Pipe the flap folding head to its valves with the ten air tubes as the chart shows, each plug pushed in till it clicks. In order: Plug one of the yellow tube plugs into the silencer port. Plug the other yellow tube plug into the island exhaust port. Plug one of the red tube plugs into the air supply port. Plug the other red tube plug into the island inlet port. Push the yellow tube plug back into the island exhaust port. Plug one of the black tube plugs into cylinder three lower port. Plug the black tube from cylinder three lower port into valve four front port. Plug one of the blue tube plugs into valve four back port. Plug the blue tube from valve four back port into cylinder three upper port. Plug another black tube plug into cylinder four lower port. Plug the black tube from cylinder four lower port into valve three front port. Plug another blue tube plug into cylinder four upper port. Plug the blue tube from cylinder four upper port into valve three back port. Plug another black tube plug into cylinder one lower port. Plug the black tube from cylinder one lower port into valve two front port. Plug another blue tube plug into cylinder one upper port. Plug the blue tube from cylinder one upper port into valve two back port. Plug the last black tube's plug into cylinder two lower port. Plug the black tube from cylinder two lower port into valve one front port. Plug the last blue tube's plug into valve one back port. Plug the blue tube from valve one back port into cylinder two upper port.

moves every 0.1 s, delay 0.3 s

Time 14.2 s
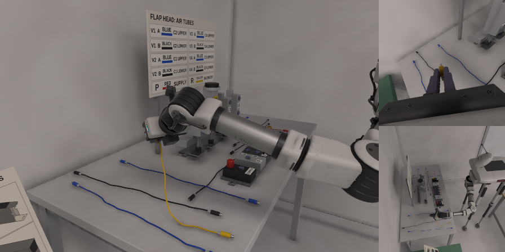C516 R481558431464556575590500543011e585552358

R541460501505518501500
R541460501505517500500
R541459501505517500500
R541459501506518500500
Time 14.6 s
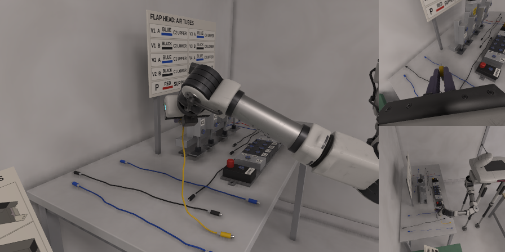C516 R499542430483550585598500519011e588550355

R541459501506518500500
R540460501505518499500
R539462501505518499500
R536465501505517499500
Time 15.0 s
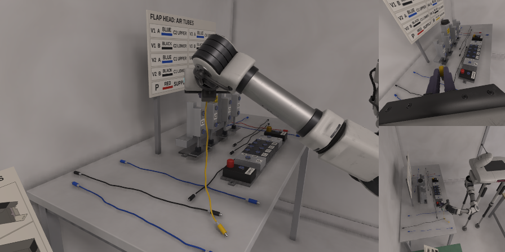C516 R517525430505543590600500494011e588546355

R532470504504514498500e496490502
R529476508503511498500
R527483515502507499500
R525490522501504500500
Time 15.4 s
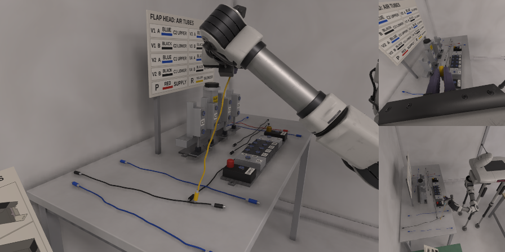C516 R531511430525537589596501473011e586543356

R525495531501503500500
R526498537501503500500
R528499541500503500500e495500504
R530499544500503500500e494498505
